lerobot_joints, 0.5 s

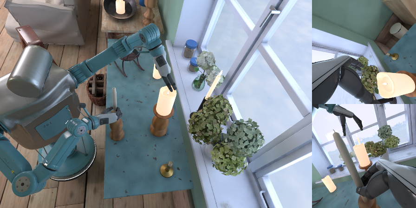R joints 94 8 -68 107 -121 47 -85, 417 215 1062, -40 79 -47, 88 47 5, 13, tips 15 30 124, 19 59 126, 4 57 125. L joints 151 48 -90 64 91 -92 -23, 577 407 1254, 21 37 -91, -86 50 0, 96, tips 15 12 123, 21 -106 124, 4 -106 125. Torso joints 182. Camera 850 -161 1898, -28 53 -80, 79 61 12
{"right_j1.pos": 93.6, "right_j2.pos": 7.6, "right_j3.pos": -68.4, "right_j4.pos": 107.0, "right_j5.pos": -120.5, "right_j6.pos": 46.6, "right_j7.pos": -84.6, "right_grip.pos": 13, "right_thumb_x.pos": 14.8, "right_thumb_y.pos": 29.9, "right_thumb_z.pos": 124.2, "right_index_x.pos": 18.6, "right_index_y.pos": 59.0, "right_index_z.pos": 125.6, "right_middle_x.pos": 4.2, "right_middle_y.pos": 56.5, "right_middle_z.pos": 124.8, "left_j1.pos": 150.7, "left_j2.pos": 48.3, "left_j3.pos": -90.5, "left_j4.pos": 63.8, "left_j5.pos": 91.4, "left_j6.pos": -92.3, "left_j7.pos": -23.0, "left_grip.pos": 100, "left_thumb_x.pos": 14.9, "left_thumb_y.pos": 11.9, "left_thumb_z.pos": 123.1, "left_index_x.pos": 21.5, "left_index_y.pos": -105.6, "left_index_z.pos": 124.1, "left_middle_x.pos": 3.9, "left_middle_y.pos": -106.0, "left_middle_z.pos": 125.2, "t1.pos": 181.9}

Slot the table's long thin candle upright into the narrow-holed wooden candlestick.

{"right_j1.pos": 91.9, "right_j2.pos": 7.9, "right_j3.pos": -69.5, "right_j4.pos": 107.5, "right_j5.pos": -122.2, "right_j6.pos": 45.9, "right_j7.pos": -84.7, "right_grip.pos": 1, "right_thumb_x.pos": 15.8, "right_thumb_y.pos": 52.1, "right_thumb_z.pos": 116.2, "right_index_x.pos": 19.4, "right_index_y.pos": 40.4, "right_index_z.pos": 117.9, "right_middle_x.pos": 4.2, "right_middle_y.pos": 50.8, "right_middle_z.pos": 122.1, "left_j1.pos": 150.7, "left_j2.pos": 48.3, "left_j3.pos": -90.5, "left_j4.pos": 63.8, "left_j5.pos": 91.4, "left_j6.pos": -92.3, "left_j7.pos": -23.0, "left_grip.pos": 100, "left_thumb_x.pos": 15.0, "left_thumb_y.pos": 12.5, "left_thumb_z.pos": 122.4, "left_index_x.pos": 21.4, "left_index_y.pos": -105.7, "left_index_z.pos": 123.7, "left_middle_x.pos": 4.0, "left_middle_y.pos": -105.9, "left_middle_z.pos": 125.3, "t1.pos": 181.7}
